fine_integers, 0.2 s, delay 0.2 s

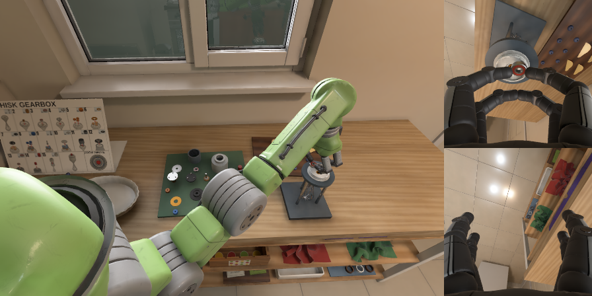R 474 -426 185, 0 0 -100, 64 77 0, 126, tips 18 -74 147, 18 74 147, -18 74 147, -18 -74 147. L 619 -28 212, 19 -16 -97, 66 75 0, 15, tips 19 16 131, 18 -15 131, -18 -6 130, -18 6 130. Base. Head 28 46. Camera 106 36 712, 61 33 -72, 47 -88 0
47367,-42637,18478,10703,29524,-3,12610,1842,-7384,14667,1842,7366,14673,-1842,7366,14673,-1842,-7366,14673,61900,-2805,21230,10267,27139,-1274,1537,1870,1617,13122,1842,-1520,13127,-1842,-579,12982,-1842,587,12971,0,0,0,4887,7986

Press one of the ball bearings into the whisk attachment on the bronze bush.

47343,-42612,18494,10707,29534,-1,12610,1842,-7381,14669,1842,7362,14675,-1842,7362,14675,-1842,-7362,14675,62768,-5276,19796,10720,26916,-1415,49,1862,958,12777,1842,-523,12576,-1842,104,12635,-1842,-112,12628,4,3,-1,4887,7986
